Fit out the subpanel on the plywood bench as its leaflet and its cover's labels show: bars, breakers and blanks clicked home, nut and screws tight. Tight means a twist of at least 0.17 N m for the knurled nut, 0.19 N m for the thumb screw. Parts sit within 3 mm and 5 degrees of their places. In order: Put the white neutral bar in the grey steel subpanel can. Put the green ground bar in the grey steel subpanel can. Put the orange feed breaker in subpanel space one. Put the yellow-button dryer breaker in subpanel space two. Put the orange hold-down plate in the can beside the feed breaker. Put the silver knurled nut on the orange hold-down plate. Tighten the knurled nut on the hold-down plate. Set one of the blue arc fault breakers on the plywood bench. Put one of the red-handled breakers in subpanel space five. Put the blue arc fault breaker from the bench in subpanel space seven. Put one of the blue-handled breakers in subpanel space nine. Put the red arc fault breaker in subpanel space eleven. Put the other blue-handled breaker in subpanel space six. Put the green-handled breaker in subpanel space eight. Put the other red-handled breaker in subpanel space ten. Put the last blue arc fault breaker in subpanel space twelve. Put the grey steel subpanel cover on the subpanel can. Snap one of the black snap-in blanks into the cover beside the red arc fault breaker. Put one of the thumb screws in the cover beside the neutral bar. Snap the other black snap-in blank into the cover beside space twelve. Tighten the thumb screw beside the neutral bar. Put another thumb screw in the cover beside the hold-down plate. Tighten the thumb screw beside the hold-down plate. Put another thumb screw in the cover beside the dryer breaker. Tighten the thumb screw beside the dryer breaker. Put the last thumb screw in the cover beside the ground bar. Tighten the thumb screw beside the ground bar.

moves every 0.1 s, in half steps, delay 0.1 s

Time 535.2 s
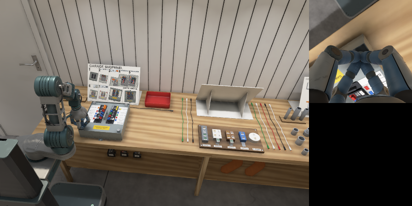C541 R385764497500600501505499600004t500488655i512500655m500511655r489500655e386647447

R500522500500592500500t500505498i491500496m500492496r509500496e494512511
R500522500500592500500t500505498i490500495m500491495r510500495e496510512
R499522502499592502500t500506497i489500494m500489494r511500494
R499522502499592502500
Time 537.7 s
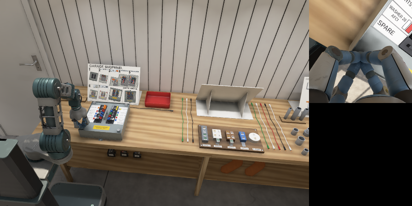C541 R385764497500600500594500466003t500489655i511500655m500511655r489500655e384649446

Rt500522485i467500474m500467473r534500473
hold
Rt500523484i465500472m500465472r535500471
R500522503500504500500i466500472m500466472r535500472
R500516503500500500500t500514491i476500483m500476483r524500483
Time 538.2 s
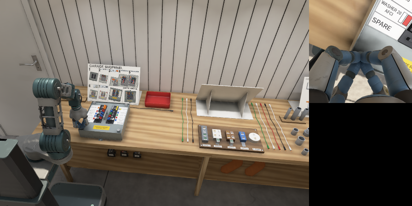C541 R385764497500600500591500459003t500489655i511500655m500511655r489500655e384649445

R500510503500496500500t500499499i497500497m500497497r503500497
R500506503t500488502i512500502m500513502r488500502
R500500503t500487503i514500503m500514503r486500503
R500484500t500486504i514500504m500517504r482500504
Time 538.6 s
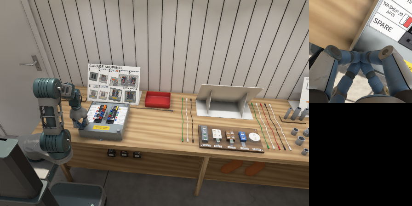C541 R385764498500600500593500462014t500482655i515500655m500515655r486500654e384649445

R500472497t500494502m500509502
R500478500t500498500m500503500r496500500
R500492500500500500500i501500500r501500500
Rm500499500
